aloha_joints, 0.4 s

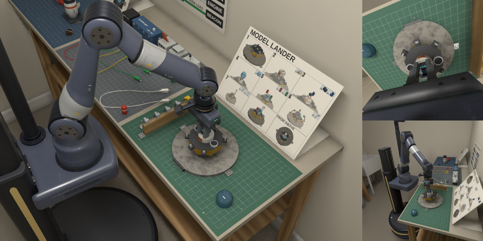R joints 25 30 93 0 56 147, 444 -179 108, 1 0 -100, -13 99 0, 19. Torso joints 474. Base. Camera -35 -890 1096, 33 59 -74, 87 -49 -1
[0.439, 0.522, 1.626, 0.004, 0.984, 2.570, 0.17, 0.474, 0.000, 0.000, 0.000]

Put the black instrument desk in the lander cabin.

[0.437, 0.535, 1.627, 0.004, 0.970, 2.572, 0.00, 0.475, 0.000, 0.000, 0.000]
